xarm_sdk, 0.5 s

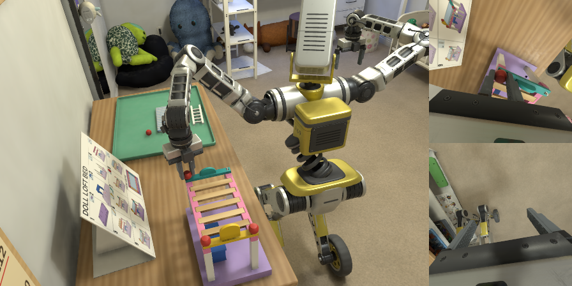R 320 -338 220, 0 0 -100, 0 -100 0, 110. L -176 514 208, 0 0 -100, 22 -98 0, 25. Base. Camera -983 565 913, 79 -14 -60, -24 -97 -8
right.set_servo_cartesian([320.3, -338.4, 220.3, 180.0, 0.0, -0.1])
right.set_gripper_position(850)
left.set_servo_cartesian([-176.2, 514.3, 208.3, 180.0, 0.1, 12.7])
left.set_gripper_position(195)
base.move(0.0, 0.0, 0.0)

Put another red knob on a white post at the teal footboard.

right.set_servo_cartesian([320.3, -338.3, 220.5, 180.0, 0.0, -0.1])
left.set_servo_cartesian([-176.2, 513.9, 206.9, 179.9, 0.1, 42.9])
left.set_gripper_position(311)
base.move(0.1, 0.0, 0.0)
